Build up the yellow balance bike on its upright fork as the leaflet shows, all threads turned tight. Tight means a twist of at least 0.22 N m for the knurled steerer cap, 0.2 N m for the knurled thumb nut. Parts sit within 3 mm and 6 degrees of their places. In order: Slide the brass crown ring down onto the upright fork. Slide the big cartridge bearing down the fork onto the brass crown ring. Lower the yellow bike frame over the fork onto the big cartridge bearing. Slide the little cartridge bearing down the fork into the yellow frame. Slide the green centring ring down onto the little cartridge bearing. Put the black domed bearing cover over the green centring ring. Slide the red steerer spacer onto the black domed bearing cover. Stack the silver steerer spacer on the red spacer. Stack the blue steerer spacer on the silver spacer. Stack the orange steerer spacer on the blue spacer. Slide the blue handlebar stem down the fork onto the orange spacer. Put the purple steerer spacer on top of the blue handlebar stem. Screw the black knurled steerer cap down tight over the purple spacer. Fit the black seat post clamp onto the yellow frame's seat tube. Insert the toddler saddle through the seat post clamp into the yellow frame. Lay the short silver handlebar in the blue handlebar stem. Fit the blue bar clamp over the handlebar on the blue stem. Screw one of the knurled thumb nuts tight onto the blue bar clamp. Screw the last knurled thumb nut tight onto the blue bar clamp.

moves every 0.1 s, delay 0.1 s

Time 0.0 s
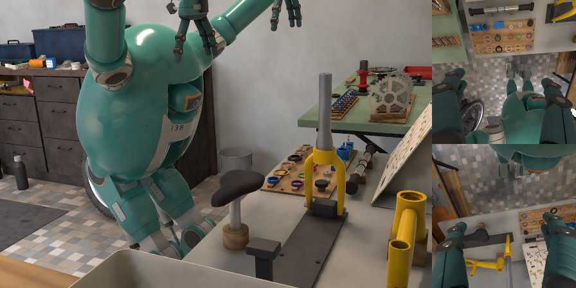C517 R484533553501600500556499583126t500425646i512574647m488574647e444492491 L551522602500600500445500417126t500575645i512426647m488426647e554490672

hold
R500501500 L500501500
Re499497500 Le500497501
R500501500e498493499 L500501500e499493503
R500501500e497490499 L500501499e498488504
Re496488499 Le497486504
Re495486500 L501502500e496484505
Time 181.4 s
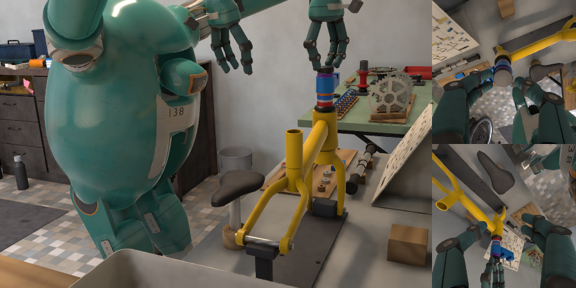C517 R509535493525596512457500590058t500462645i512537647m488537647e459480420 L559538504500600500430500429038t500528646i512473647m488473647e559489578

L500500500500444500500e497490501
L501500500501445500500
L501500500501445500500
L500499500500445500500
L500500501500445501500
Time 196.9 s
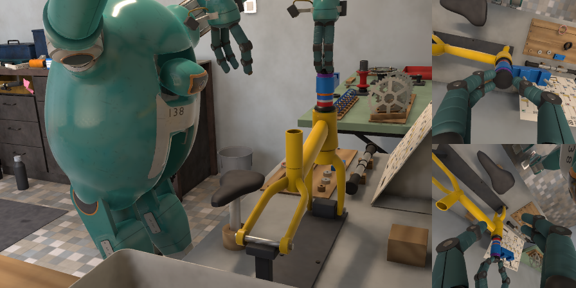C517 R509534493525596512457500590058t500462645i512537647m488537647e459480420 L559539505500600500537500593027t500523645i512479646m488478646e551473579

L500500499500551500500e505509501
L500500499499555500500
L500500499499555500500
L500500499500555500500
L500501499500556500500e504508499
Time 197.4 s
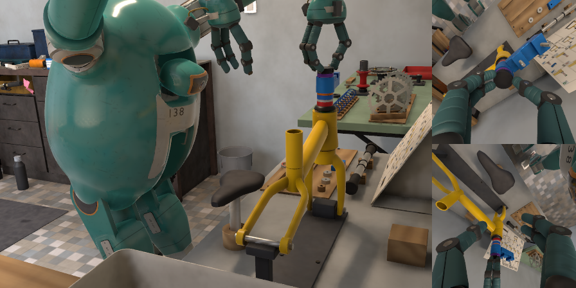C517 R509534493525596512457500590058t500462645i512537647m488537647e459480420 L559539505500600500596500528027t500523645i512479646m488478647e554478579

L499501499499555500500
L499500499499556500500
L499500499500556500500
L499501499500556500500
L498500499499555500500e503508499
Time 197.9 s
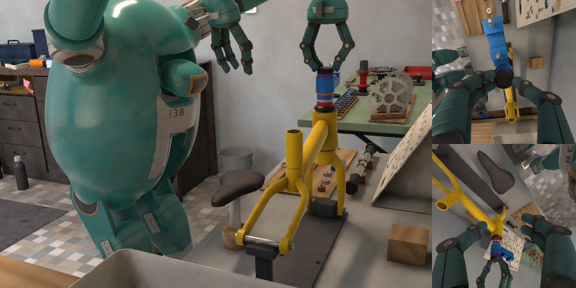C517 R509534493525596512457500590058t500462645i512537647m488537647e459480419 L559539504500600500572500431027t500523645i512479646m488478647e557484579

L498500499499555500500
L498501500500556500500
L498501500500556500500e502506499
L498500500499555500500
L498500500499556500500
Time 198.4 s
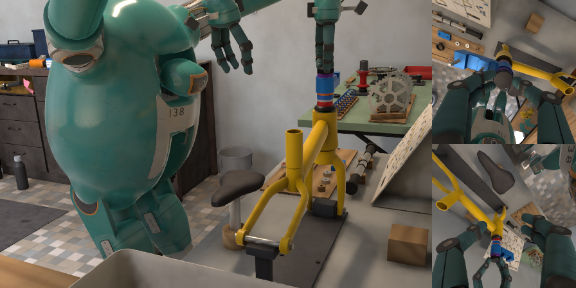C517 R509534493525596512457500590058t500462645i512537647m488537647e459480420 L559540504500600500477500403027t500523645i512479646m488478647e558488578

L499501501500555500500
L499501501500556500500
L499501501500556500500e502506500
L499501501500553499500
L500501500500533499500
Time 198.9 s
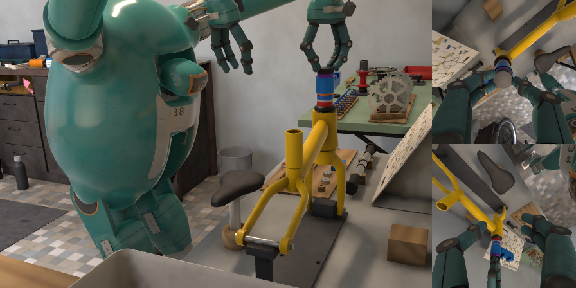C517 R509535493525596512457500590058t500462645i512537647m488537647e459480420 L559540504499600500404499471026t500522645i512478646m488478647e560492578

L500501500500512500500
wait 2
Lt500491497i500509498m500508497
Lt500497499i500503499m500503499
Lt500501500i500499500m500499500
Lt500502500i500498500m500498500
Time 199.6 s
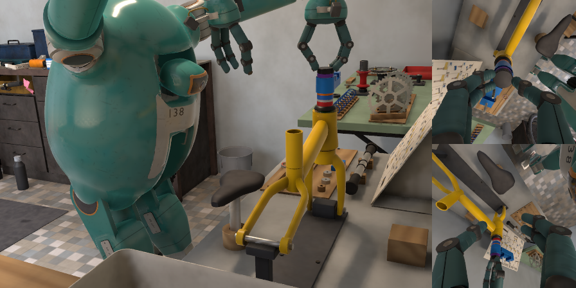C517 R509534493525596512457500590058t500462645i512537647m488537647e459480420 L559539504500600500400500500027t500522645i512477647m488478647e560493578

Lt500503500i500497500m500497500
Lt500503500i500497500m500497500
Lt500503500m500497500
L500499500i500499500m500497500
Lm500498500
Lt500501501
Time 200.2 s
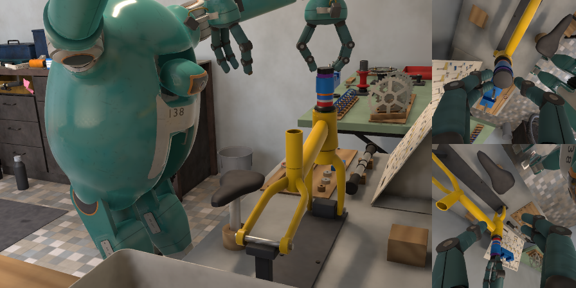C517 R509534493525596512457500590058t500462645i512537647m488537647e459480420 L558540504500600500400500501035t500526645i512474647m488474647e560493578

L500500499t500497501i500504500m500505500
Lt500489501i500512500m500513500
L500501500t500488500i500512500m500513500
Lt500497499i500502499m500503499
Lt500484492i500511495m500512494
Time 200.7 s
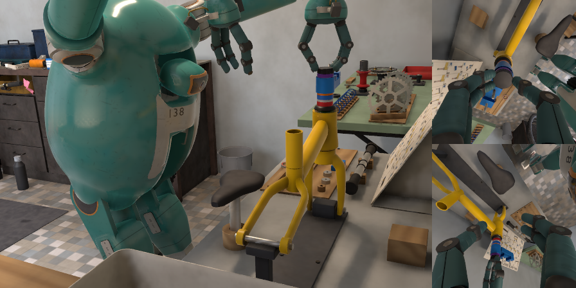C517 R509534493525596512457500590058t500462645i512537647m488537647e459480420 L559539504500600500400500500027t500522647i512478648m488478648e560493578

Lt500471484i500521490m500523489
Lt500466480i500527488m500528487
L500500500t500467482
Lt500467482i500528488m500529487
Lm500530487
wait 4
L501501500500507500500
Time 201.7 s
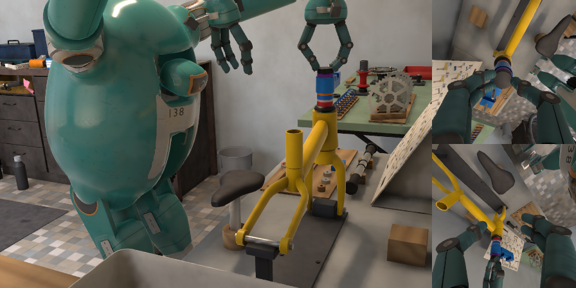C517 R509534493525596512457500590058t500462645i512537647m488537647e459480420 L558540504499600500400499500024t500520644i512479646m488478647e560493578

L501501500500514500500
L500500500500511500500
hold
hold
L500501500
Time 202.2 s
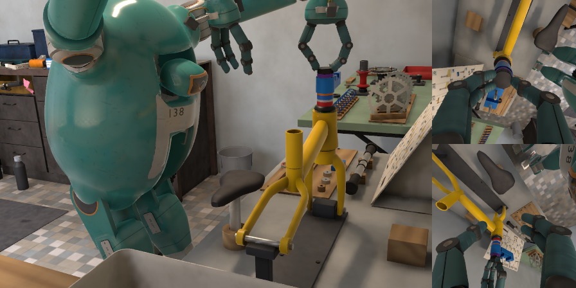C517 R509534493525596512457500590058t500462645i512537647m488537647e459480420 L558540504499600500401499513024t500520644i512479646m488479647e560494578

L500501500500503499500t500470485m500528488
L499503500500511499500t500473485i500525489
L499503500500519500500
L499503500500515500500
hold
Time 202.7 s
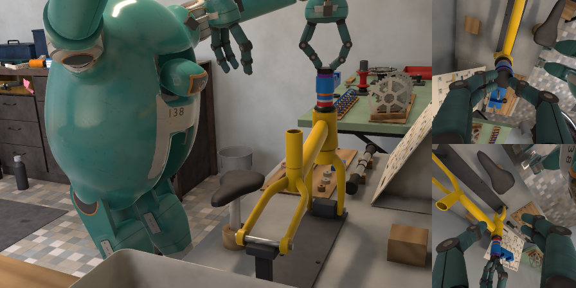C517 R509535493525596512457500590058t500462645i512537647m488537647e459480420 L559539504499600500404499527017t500515643i512482646m488481646e560494578

hold
L499503500500512500500
L499503500500521500500
L499503500501516500500
hold
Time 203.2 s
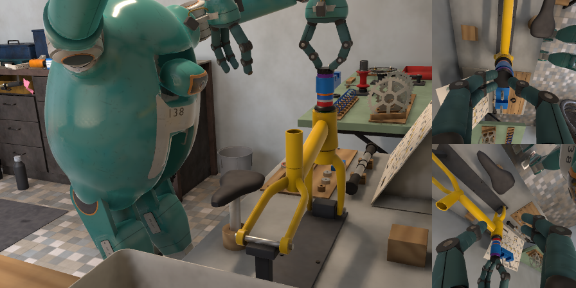C517 R509535493525596512457500590058t500462645i512537647m488537647e459480420 L559539504499600499409500541017t500515643i512482646m488481646e561495578

hold
L499503500500512500500
L499503500500521500500
L499503500500516500500
L499503500500507500500
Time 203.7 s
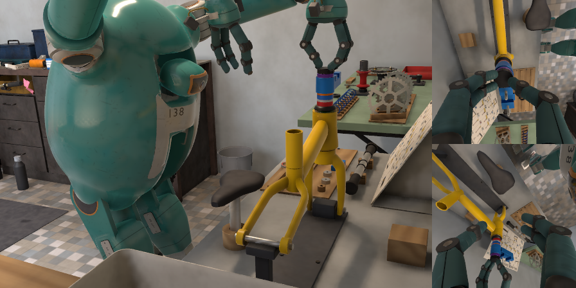C517 R509534493525596512457500590058t500462645i512537647m488537647e459480420 L559539504500600500421500561017t500515643i512482646m488481646e561496577

hold
hold
L500500500500500500500
hold
hold
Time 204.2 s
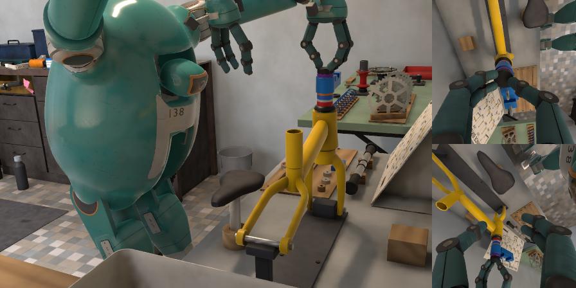C517 R509535493525596512457500590058t500462645i512537647m488537647e459480420 L559539504499600500423500564017t500515643i512482646m488482646e561496578

hold
R499503489500498500500 Lt500474485i500522490m500524489
R499506476500496500500 Lt500486493i500512495m500513494
R498510463501494499500 Lt500505501i500497500m500497500
R497512454501492499500 Lt500514503i500489501m500489501
R496513448500490499500 Lt500516502i500487501m500488501
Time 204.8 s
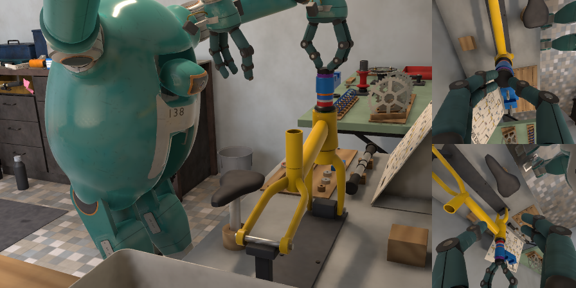C517 R508537483525596514452500588058t500462645i512537647m488537647e451485414 L559539504499600499423500564017t500516643i512482645m488482645e561496578

R497513446500490499500e453514485 Lt500517503i500489501m500489501
R497514445501490500500 Lt500508501i500495500m500496500
R497514445500490500500 L500498500t500501500i500499500
R497514446500490499500 L500490501500501500500
R497513446500490499500 L501481504500500500500t500499500i500499500m500499500
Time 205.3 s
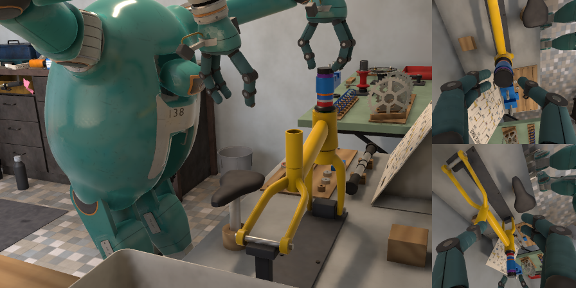C517 R506544454523595519437500577058t500462645i512537647m488537647e426493407 L559539504500600500424500564046t500533646i512470646m488470647e561496578

R497513446500490499500 L502480519501490500500e495479517
R497514446500490499500 L505483535501480500500e494479534
R497513449500490500500 L506487546500473500500e494487545
R498512453500491500500 L507492550500470500500
R498511463500493500500 L507503549501468501500
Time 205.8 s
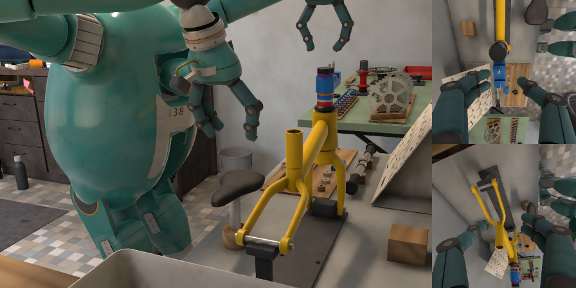C517 R503551425521595525423500564058t500462645i512537647m488537647e416497407 L561529518500600500410500543045t500532646i512469646m488469647e559488591

R499507475500495499500 L506511545500468501500
R499503488 L505522542500469501500
R500500497 L505531538501469500500
L505538535501468500500
L505542533500469500500
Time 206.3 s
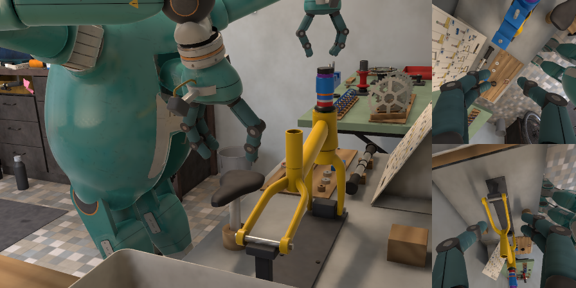C517 R502554413520594527419500558058t500462645i512537647m488537647e416499406 L565536540499600500400499490045t500532646i512469646m488469647e555491615

L505544534500469501500
R500500500 L504543534500468501500
L504542533501468500500
L504543532501469500500
L505543532500469500500
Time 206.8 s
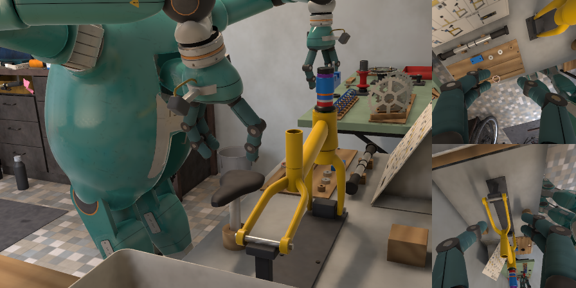C517 R502554413520594527419500558058t500462645i512537647m488537647e416498406 L568561561499600500428499431045t500532646i512469646m488469647e548498632

L505543533500469500500
L504543534500468500500
L504543533500468500500
L505543533500469500500
L505543533501469500500
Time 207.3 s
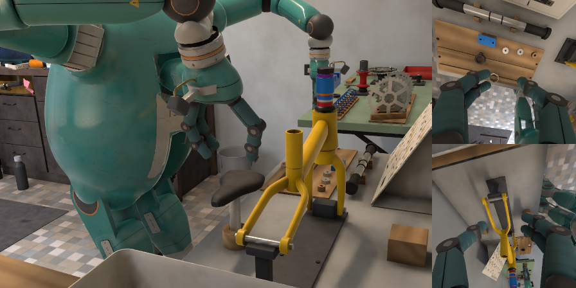C517 R502554413520594527419500558058t500462645i512537647m488537647e416498406 L571585579499600500480499402045t500532646i512469646m488469647e541502642

L505542533501469500500
L504542532500469500500e497506505
L504542528500473499500e501507501
Re500497500 L504539522500479499500
L502531513500488500500
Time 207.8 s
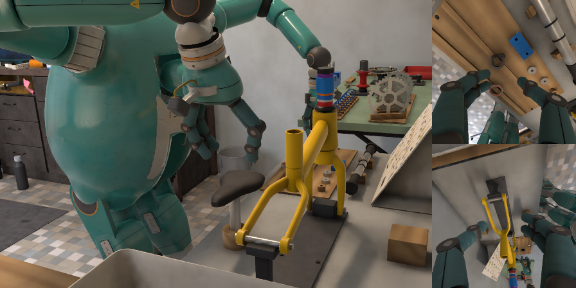C517 R502555413519594527419500558058t500462645i512537647m488537647e416499406 L574609597499600500536500407045t500532646i512469646m488469647e540506645

L500524505500495500500
L499516501
hold
hold
hold
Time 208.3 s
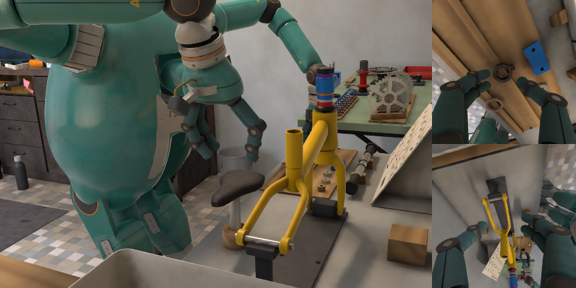C517 R502554413519594527419500558058t500462645i512537647m488537647e416498406 L575620600499600500546500411045t500532646i512469646m488469647e542511644

L500508501500499500500
L500517501500497500500
L499519501
L499515501
L500508500
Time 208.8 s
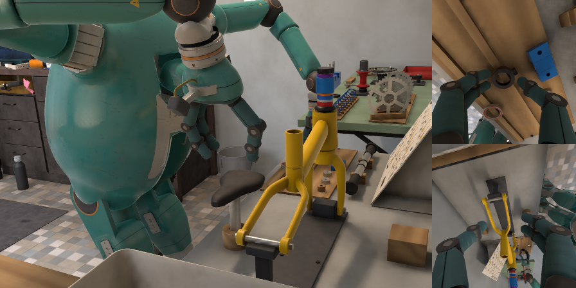C517 R502554413519594527419500558058t500462645i512537647m488537647e416498406 L575626601499600500549500413045t500532646i512469646m488469647e543514643

L500503500
hold
Lt500495500i500504500m500504500
Lm500505500
Lt500495500i500504500m500505500
Lt500495500i500504500m500505500
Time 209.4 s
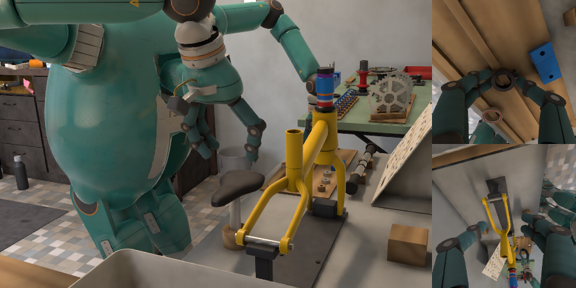C517 R502554413519594527419500558058t500462645i512537647m488537647e416498406 L575628600499600500549500413040t500528646i512472646m488472647e544515642

Lt500499500i500504500m500505500
Lt500498499i500501500m500501500
Lt500488496i500507498m500507498
Lt500478492i500514496m500514495
Lt500472489i500520494m500521493
Lt500474489i500520493
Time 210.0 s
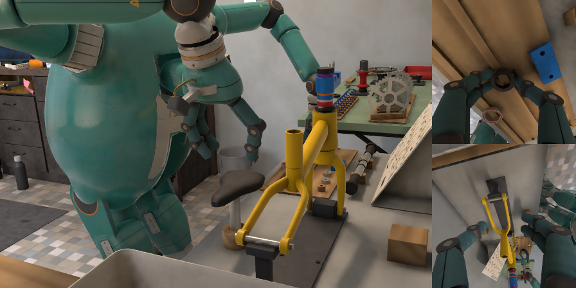C517 R502554413519594527419500558058t500462645i512537647m488537647e416498406 L575628601499600500549500413033t500525645i512474646m488475647e544515642

Lt500474489i500521493m500521493
hold
hold
L500488500
L499476498500501500500
L494467489500504500500
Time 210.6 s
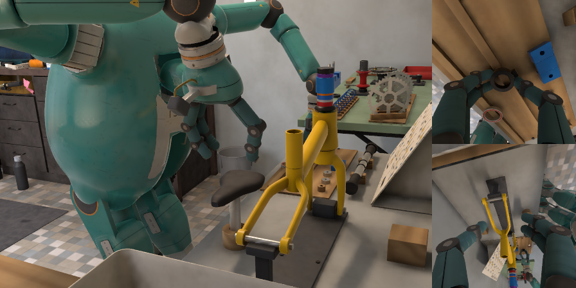C517 R502554413519594527419500558058t500462645i512537647m488537647e416498406 L575626600499600500549500413032t500524645i512474646m488475646e543514643

L488464478500508500500
L483463468500511500500
L479465461500514500500
L478467459501515500500
L478467459500515501500
